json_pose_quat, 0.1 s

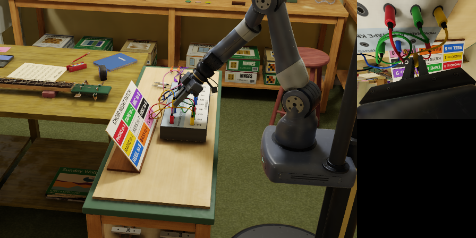R 515 -137 148, 62 20 -76, -32 95 -2, 13. Base. Camera 378 1486 998, 7 -87 -49, -100 -9 2
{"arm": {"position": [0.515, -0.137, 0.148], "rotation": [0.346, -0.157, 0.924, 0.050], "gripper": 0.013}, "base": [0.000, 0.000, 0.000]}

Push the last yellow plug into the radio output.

{"arm": {"position": [0.517, -0.135, 0.148], "gripper": 0.000}}
